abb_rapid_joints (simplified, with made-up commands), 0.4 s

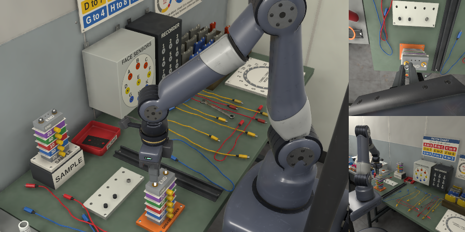R joints -34 20 108 0 51 -166, 349 191 188, 1 0 -100, 34 -94 0, 12. Torso joints 516. Base. Camera -93 826 943, 42 -69 -59, -85 -52 1
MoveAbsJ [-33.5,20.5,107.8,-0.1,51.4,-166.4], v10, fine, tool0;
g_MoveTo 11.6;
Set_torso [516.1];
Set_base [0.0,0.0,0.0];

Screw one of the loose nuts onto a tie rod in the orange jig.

MoveAbsJ [-34.0,21.1,108.4,-0.3,50.2,-167.9], v20, fine, tool0;
g_MoveTo 0.4;
Set_base [0.0,-0.1,0.0];
